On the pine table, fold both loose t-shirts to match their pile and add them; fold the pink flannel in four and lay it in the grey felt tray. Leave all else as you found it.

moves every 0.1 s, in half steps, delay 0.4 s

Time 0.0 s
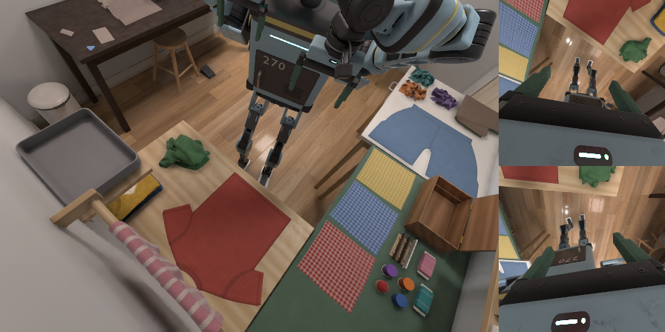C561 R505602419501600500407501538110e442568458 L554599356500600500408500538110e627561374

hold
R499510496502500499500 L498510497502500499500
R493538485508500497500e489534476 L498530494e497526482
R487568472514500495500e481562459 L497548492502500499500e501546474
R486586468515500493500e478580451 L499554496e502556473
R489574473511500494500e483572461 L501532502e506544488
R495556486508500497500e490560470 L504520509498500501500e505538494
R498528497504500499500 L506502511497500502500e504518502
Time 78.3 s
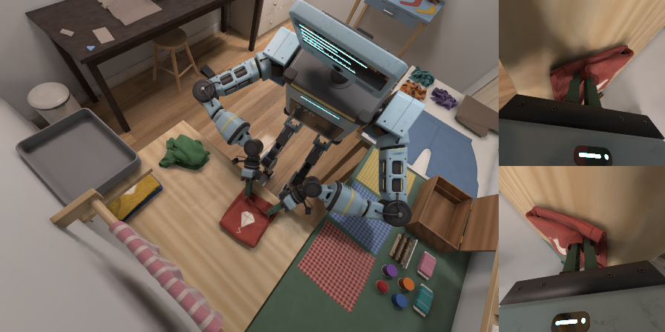C561 R529731336498566425540569560018e477680432 L552731320432566468461430440015e662688313

R496492495 L498492497e495486494
R500492500 L500494500e496488495
R504494505 L504494502502500499500e502494499
R508494514502500499500 L509494508503500498500
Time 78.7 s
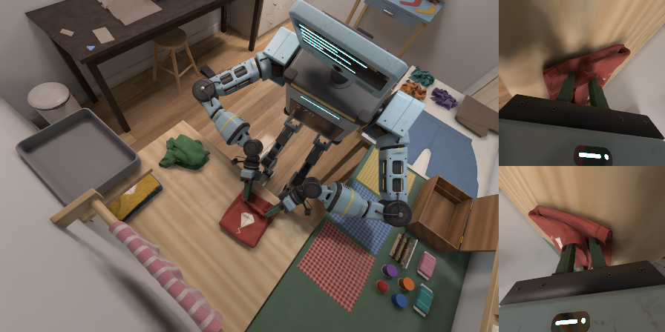C561 R529729335498566425540569560036e477679431 L551729318432566468461430440036e661686313

R513494523505500496500 L514494515505500496500
R516494528506500495500 L517494519505500496500
R515494529508500497500 L519494518506500495500
R511494527508500497500 L520494520508500494500
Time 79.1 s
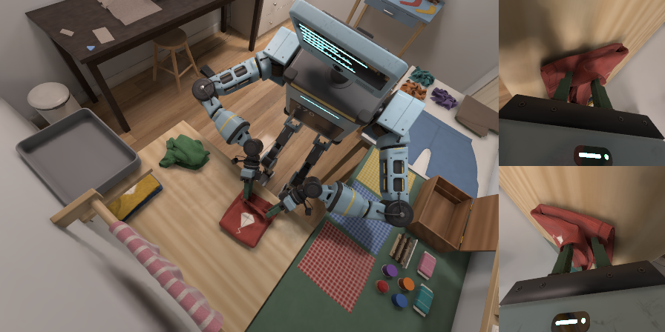C561 R529728336498567425540569560036e477678431 L552728319433567469460431439036e661685312

R507492522508500494500 L520492520508500494500
R496486521511500494500 L523486517510500493500
R481476522515500493500e484458509 L526480511510498490500
R463464528520502493500e477444523 L532472503512498486500
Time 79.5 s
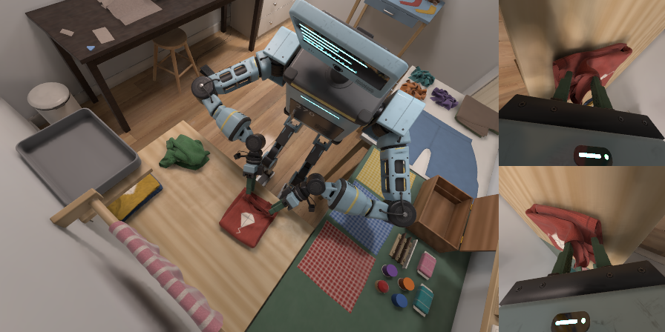C561 R532727342500570429542565564036e476677433 L556727323435571472458436436036e663684312

R452452536521504491500e475436537 L540462500517498482500
R444444542524504492500 L544456494518496481500
R441442545526502491500 L544456494518496481500
R446448541524502492500 L540462493517498482500
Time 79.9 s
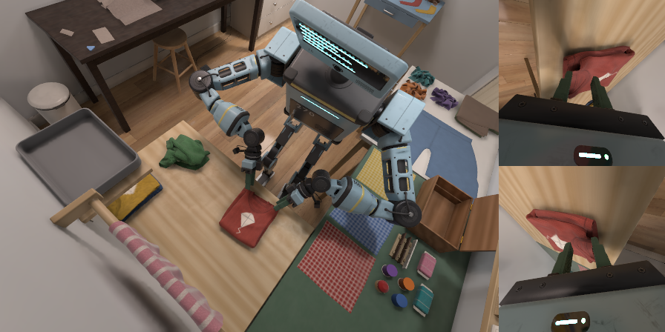C561 R528722347503577437545555570036e473670436 L561723326441577477454444431036e665679310

R456456531520502493500 L532468493513498485500e512462493
R470470520514502495500 L521480494509498488500
L510492497
L502498499502500499500
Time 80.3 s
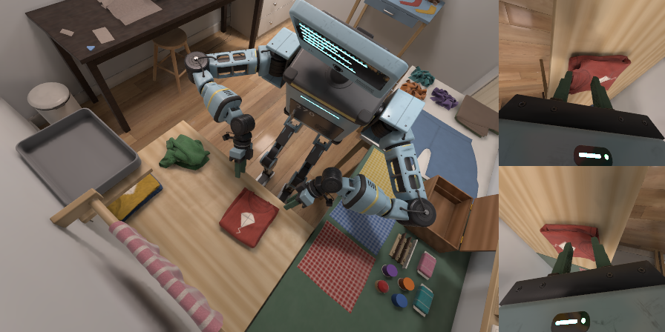C561 R516710356507587451550540577036e468657446 L571713325452587486450460423036e670670308

hold
R500500500
B499498499
B496492496
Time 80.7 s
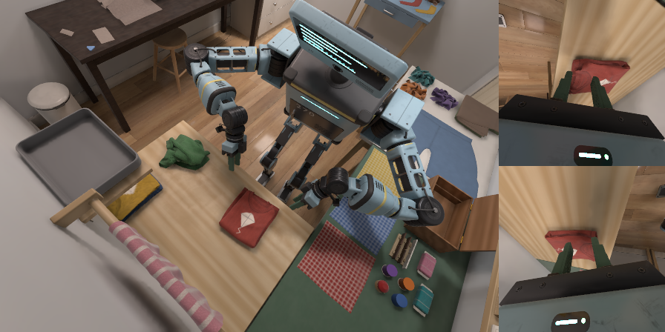C561 R512706358508589456552534579036e468654449 L574711324456589490449466421036e671667307

B492483492
B488476488
B485472486
B484471485
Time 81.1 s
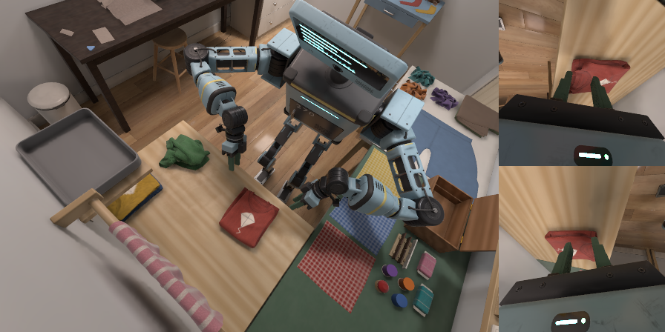C561 R511706359508590456552534579036e467654451 L572711325456589490448466421036e669667308

B486473487
B489479490
B493487494
hold
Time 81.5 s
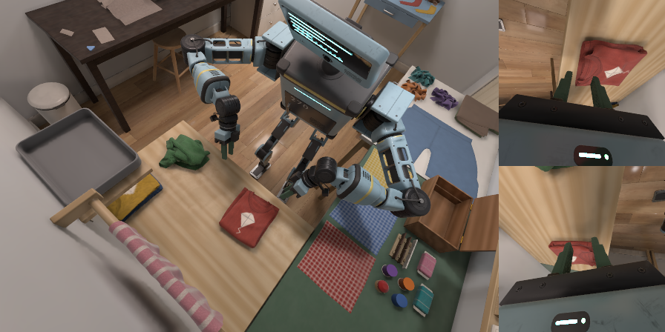C561 R502706375506589456555534576036e462654468 L562711338456589492445466424036e658667318

hold
hold
hold
hold
